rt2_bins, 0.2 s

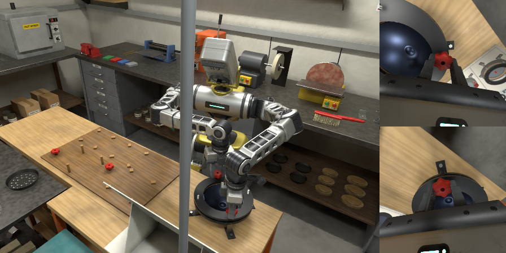R 405 101 103, 0 0 -100, -53 85 0, 33. L 572 199 102, 0 0 -100, 97 24 0, 33. Base. Camera 1246 289 823, -81 -30 -51, -36 93 3

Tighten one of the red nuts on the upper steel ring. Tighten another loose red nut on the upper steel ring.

0 128 128 128 128 128 41 255 128 128 128 128 128 42 255 128 128 128
